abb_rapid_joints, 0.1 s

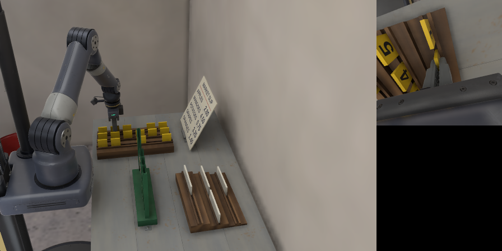R joints -65 58 82 0 39 65, 266 441 43, 0 0 -100, 0 100 0, 5. Torso joints 533. Base. Camera 295 -1202 1135, 16 82 -55, 98 -18 2
MoveAbsJ [-65.0,58.3,82.1,-0.1,39.4,65.0], vmax, fine, tool0;
g_MoveTo 4.7;
Set_torso [533.1];
Set_base [0.0,0.0,0.0];

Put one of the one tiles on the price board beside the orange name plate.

MoveAbsJ [-65.0,57.6,82.4,-0.1,39.9,65.0], vmax, fine, tool0;
g_MoveTo 0.0;
